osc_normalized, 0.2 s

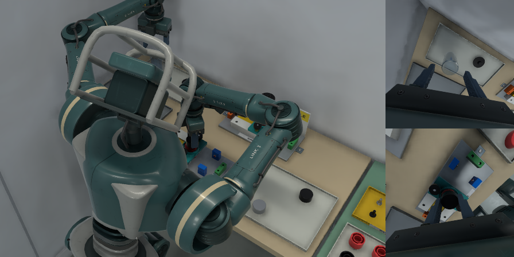R 323 104 90, 0 -1 -100, -51 -86 1, 38. L 504 482 153, 0 2 -100, 43 -90 -2, 70. Base. Camera -390 -606 1192, 49 49 -72, 71 -70 1

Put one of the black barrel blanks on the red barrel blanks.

[-0.003, 0.027, -0.007, 0.007, 0.002, -0.007, 0.44, 0.000, 0.000, 0.000, 0.000, 0.000, 0.000, -0.27, 0.000, 0.000, 0.000]
